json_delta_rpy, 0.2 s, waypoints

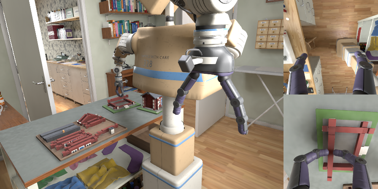R -209 -698 66, 0 0 -100, 15 99 0, 10, tips 0 -13 131, 0 13 131. L 408 391 398, 0 0 -100, 0 -100 0, 126, tips 0 75 146, 0 -74 147. Base. Camera 769 570 575, -67 -68 -30, -70 71 -5

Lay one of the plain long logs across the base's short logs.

{"right": {"position": {"x": -0.6, "y": 0.4, "z": -1.6}, "grip": 0.00, "thumb": {"thumb_x": 0.0, "thumb_y": 9.6, "thumb_z": -6.4}, "index": {"index_x": 0.0, "index_y": -14.8, "index_z": -9.1}}, "left": {"position": {"x": 0.3, "y": -0.2, "z": 0.0}, "rotation": {"roll": 0.0, "pitch": -0.1, "yaw": 0.0}}, "base": {"forward": -0.1, "left": 0.0, "turn_left": 0.0}}
